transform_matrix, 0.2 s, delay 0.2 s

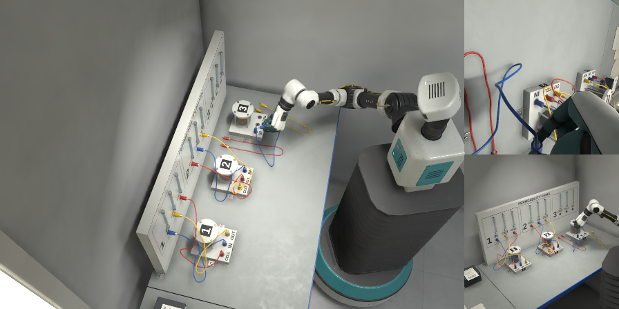R 501 -348 183, 68 -30 -67, 0 91 -41, 2, tips 15 34 124, 16 57 125, 7 45 63, -10 43 56, -22 42 51. Base. Camera 784 758 1762, -6 -53 -85, -99 14 -1
matrix: -0.737 -0.001 0.675 0.501 -0.275 0.914 -0.299 -0.348 -0.617 -0.406 -0.674 0.183; gripper: 0.002; thumb: 0.015 0.034 0.124; index: 0.016 0.057 0.125; middle: 0.007 0.045 0.063; ring: -0.010 0.043 0.056; little: -0.022 0.042 0.051
base: 0.000 0.000 0.000

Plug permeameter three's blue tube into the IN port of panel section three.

matrix: -0.715 0.130 0.687 0.538 -0.290 0.839 -0.461 -0.459 -0.636 -0.529 -0.562 0.196; gripper: 0.000; thumb: 0.019 0.061 0.113; index: 0.021 0.031 0.113; ring: -0.010 0.043 0.055
